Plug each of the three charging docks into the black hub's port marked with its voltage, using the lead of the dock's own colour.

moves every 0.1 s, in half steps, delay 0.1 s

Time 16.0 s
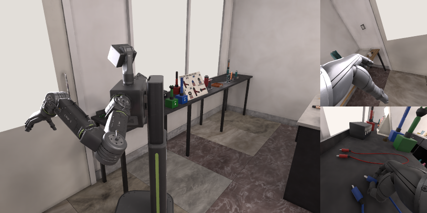C520 R439686734476589538587502549001t515530589i515550591m505538552r491536546l481535542e462593663 L368601450484594531599514507081t513510603i518411604m503410605r489410602l476412586e455602405

R504478505500468524500t502508496i502492495
R504488505499466527500t502510495i502490494
R505494507499464527500t502512493i503488492
R507498506496464526500t502514492i503486491r500500501l500499500
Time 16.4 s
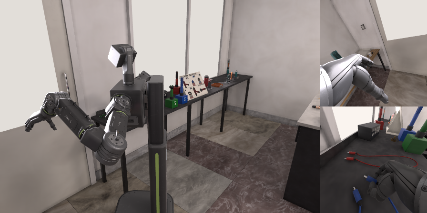C520 R439683734458585532576513564001t515530589i515550591m505538552r491537546l481536542e470590661 L368601450484594531599514507081t513510603i518411604m503410605r489410602l476412586e455602405

R506494504492466526500t502516491i503485490
R504486500488470523500t503518489i504483488
R501464497488480516500e494462501
R497442493489494505500t502516491i503484490e486436498
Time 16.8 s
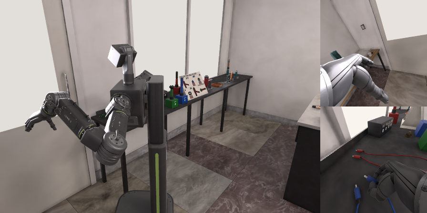C520 R439682735442579518560527576001t515530589i516550591m505538552r491537547l481535542e472587661 L368601450484594531599514507081t513510603i518411604m503410605r489410602l476412586e455602405

R493436490489504496500t502514492i503485491r500500499e489436496
R490444487492510491500t502516491i503484490
R491462489493510490500t503518490i504483489
R495480493t503519489i504482488
